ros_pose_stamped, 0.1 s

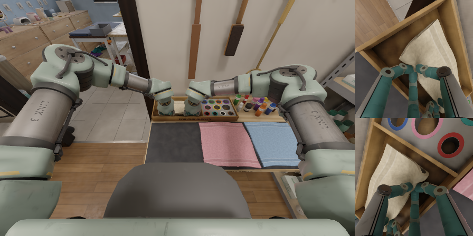R 595 -80 28, 37 0 -93, -93 -1 -37, 1, tips 0 -11 143, 6 6 142, -4 5 141. L 594 59 31, 38 0 -93, 93 0 38, 1, tips 0 12 143, 7 -4 142, -4 -4 141. Base. Head 0 49. Camera 105 0 541, 66 0 -75, 0 -100 0
right_pose: {position: {x: 0.5947, y: -0.0798, z: 0.0280}, orientation: {x: -0.697, y: 0.691, z: -0.135, w: 0.135}}
right_gripper: {position: 0.0011}
right_thumb: {thumb_x: 0.0000, thumb_y: -0.0109, thumb_z: 0.1434}
right_index: {index_x: 0.0058, index_y: 0.0056, index_z: 0.1422}
right_middle: {middle_x: -0.0042, middle_y: 0.0051, middle_z: 0.1410}
left_pose: {position: {x: 0.5943, y: 0.0590, z: 0.0305}, orientation: {x: 0.693, y: 0.695, z: 0.136, w: 0.135}}
left_gripper: {position: 0.0008}
left_thumb: {thumb_x: 0.0000, thumb_y: 0.0120, thumb_z: 0.1435}
left_index: {index_x: 0.0065, index_y: -0.0041, index_z: 0.1423}
left_middle: {middle_x: -0.0036, middle_y: -0.0043, middle_z: 0.1410}
base: {forward: 0.0000, left: 0.0000, turn_left: 0.000}
head: {pan: 0.000, tilt: 0.849}

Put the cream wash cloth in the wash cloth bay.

right_pose: {position: {x: 0.5949, y: -0.0798, z: 0.0287}, orientation: {x: -0.697, y: 0.691, z: -0.135, w: 0.135}}
right_gripper: {position: 0.0000}
right_thumb: {thumb_x: 0.0000, thumb_y: -0.0145, thumb_z: 0.1424}
right_index: {index_x: 0.0088, index_y: 0.0051, index_z: 0.1407}
right_middle: {middle_x: -0.0092, middle_y: 0.0051, middle_z: 0.1405}
left_pose: {position: {x: 0.5945, y: 0.0588, z: 0.0312}, orientation: {x: 0.693, y: 0.695, z: 0.136, w: 0.135}}
left_gripper: {position: 0.0000}
left_thumb: {thumb_x: 0.0000, thumb_y: 0.0150, thumb_z: 0.1425}
left_index: {index_x: 0.0080, index_y: -0.0046, index_z: 0.1408}
left_middle: {middle_x: -0.0086, middle_y: -0.0048, middle_z: 0.1405}
base: {forward: -0.0001, left: 0.0000, turn_left: 0.000}
